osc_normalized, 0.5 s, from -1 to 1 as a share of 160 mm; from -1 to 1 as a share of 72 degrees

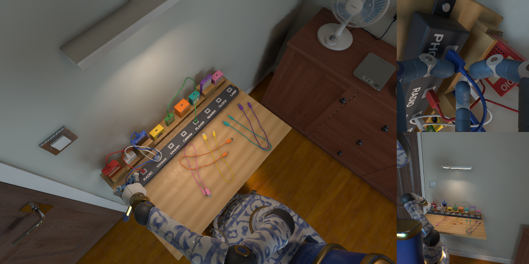R 606 296 61, 70 -4 -71, 71 -4 70, 19, tips 0 -20 132, 15 8 131, -14 8 131. Base. Camera 271 229 1052, 26 -29 -92, -73 -68 0

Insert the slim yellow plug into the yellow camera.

[-0.252, -0.494, 0.141, 0.235, 0.000, -0.291, 0.43, 0.000, -0.001, -0.006, -0.006, -0.005, 0.000, 0.003, -0.005, 0.000, 0.000, 0.000, 0.000]
